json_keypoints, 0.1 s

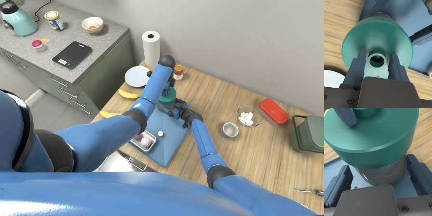R 585 96 86, 54 68 -50, 78 -62 0, 94. L 616 135 168, 0 0 -100, -99 11 0, 40. Base. Camera 94 17 917, 48 13 -87, 26 -97 0
{"right": {"points": [520.1, 14.0, 145.5, 539.9, 131.2, 86.2, 629.3, 60.4, 85.8]}, "left": {"points": [615.7, 135.3, 287.5, 586.6, 138.6, 167.4, 645.9, 131.9, 167.7]}, "base": [0.0, 0.0, 0.000]}

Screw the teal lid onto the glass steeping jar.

{"right": {"points": [520.2, 14.0, 145.3, 540.0, 131.2, 86.0, 629.4, 60.4, 85.6]}, "left": {"points": [616.0, 135.3, 287.1, 606.6, 136.4, 167.1, 626.4, 134.2, 167.2]}, "base": [0.1, -0.1, 0.000]}
